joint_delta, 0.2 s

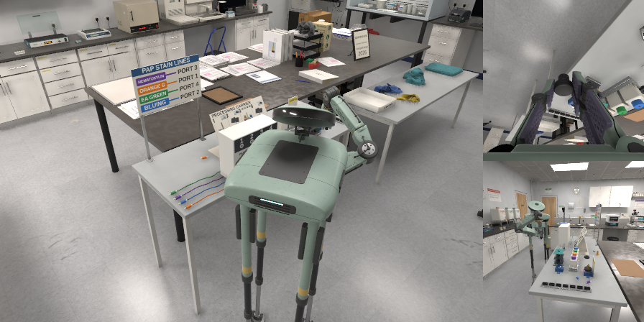R joints 57 109 -57 99 100 -101 43, 738 -25 1102, 38 3 -92, -8 100 0, 27. Torso joints 599. Base. Camera -1079 -243 2023, 77 32 -55, 38 -92 -1

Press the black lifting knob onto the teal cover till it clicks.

R500500501501500500501473 B547490540
